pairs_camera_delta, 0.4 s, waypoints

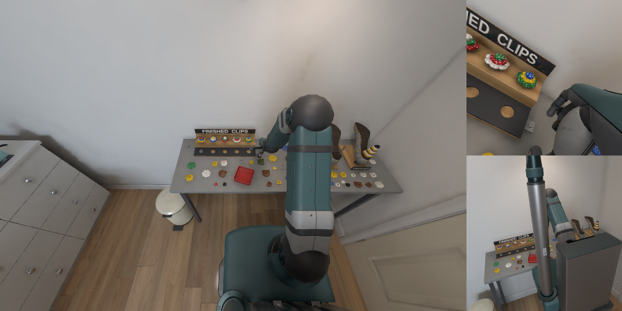R 159 -27 956, -13 55 82, 18 -80 57, 34, tips 15 13 109, 15 81 110, 7 44 74. Base. Camera 802, 0 -61 -79

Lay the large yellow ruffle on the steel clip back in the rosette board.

position x=+99 y=+23 z=+10 rotation rx=-2.1 ry=+6.2 rz=+10.1 grip=+1 thumb thumb_x=+0 thumb_y=+0 thumb_z=+0 index index_x=+0 index_y=+0 index_z=+0 middle middle_x=+0 middle_y=-1 middle_z=-1 | base forward=+0 left=+0 turn_left=+0.0
